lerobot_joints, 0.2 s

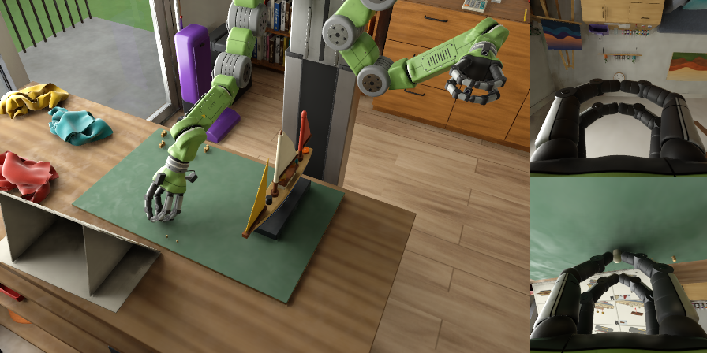R joints -8 8 31 53 145 71 97, 678 -173 38, 55 -15 -82, 26 97 -1, 9, tips 19 -14 146, 18 11 147, -18 6 146, -18 -6 146. L joints 88 -32 65 100 121 -111 -101, 342 482 440, 100 1 -8, -1 100 0, 0, tips 18 8 130, 18 -5 130, -18 -6 130, -18 6 130. Torso joints 758. Base. Camera 1239 441 935, -65 -32 -69, -46 89 1
{"right_j1.pos": -7.7, "right_j2.pos": 7.9, "right_j3.pos": 30.9, "right_j4.pos": 53.4, "right_j5.pos": 145.5, "right_j6.pos": 71.1, "right_j7.pos": 96.6, "right_grip.pos": 7, "right_thumb_x.pos": 18.6, "right_thumb_y.pos": -14.0, "right_thumb_z.pos": 146.4, "right_index_x.pos": 18.4, "right_index_y.pos": 11.1, "right_index_z.pos": 146.6, "right_middle_x.pos": -18.4, "right_middle_y.pos": 6.4, "right_middle_z.pos": 145.7, "right_ring_x.pos": -18.4, "right_ring_y.pos": -6.0, "right_ring_z.pos": 145.6, "left_j1.pos": 88.0, "left_j2.pos": -32.0, "left_j3.pos": 65.0, "left_j4.pos": 99.7, "left_j5.pos": 121.1, "left_j6.pos": -111.3, "left_j7.pos": -100.8, "left_grip.pos": 0, "left_thumb_x.pos": 18.2, "left_thumb_y.pos": 8.2, "left_thumb_z.pos": 130.3, "left_index_x.pos": 18.4, "left_index_y.pos": -4.6, "left_index_z.pos": 130.3, "left_middle_x.pos": -18.4, "left_middle_y.pos": -6.5, "left_middle_z.pos": 130.1, "left_ring_x.pos": -18.4, "left_ring_y.pos": 6.4, "left_ring_z.pos": 130.1, "t1.pos": 758.3, "forward.pos": 0.0, "left.pos": 0.0, "turn_left.pos": 0.0}

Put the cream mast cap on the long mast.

{"right_j1.pos": -8.4, "right_j2.pos": 5.4, "right_j3.pos": 34.8, "right_j4.pos": 56.6, "right_j5.pos": 144.0, "right_j6.pos": 76.3, "right_j7.pos": 94.0, "right_grip.pos": 0, "right_thumb_x.pos": 18.6, "right_thumb_y.pos": -8.9, "right_thumb_z.pos": 144.5, "right_index_x.pos": 18.4, "right_index_y.pos": 3.1, "right_index_z.pos": 143.6, "right_middle_x.pos": -18.4, "right_middle_y.pos": 1.0, "right_middle_z.pos": 143.7, "right_ring_x.pos": -18.4, "right_ring_y.pos": -0.7, "right_ring_z.pos": 143.1, "left_j1.pos": 88.1, "left_j2.pos": -32.0, "left_j3.pos": 65.0, "left_j4.pos": 99.7, "left_j5.pos": 121.2, "left_j6.pos": -111.4, "left_j7.pos": -100.7, "left_grip.pos": 0, "left_thumb_x.pos": 18.2, "left_thumb_y.pos": 6.6, "left_thumb_z.pos": 129.1, "left_index_x.pos": 18.4, "left_index_y.pos": -2.4, "left_index_z.pos": 129.1, "left_middle_x.pos": -18.4, "left_middle_y.pos": -4.1, "left_middle_z.pos": 128.6, "left_ring_x.pos": -18.4, "left_ring_y.pos": 3.9, "left_ring_z.pos": 129.1, "t1.pos": 758.4, "forward.pos": 0.0, "left.pos": 0.0, "turn_left.pos": 0.0}
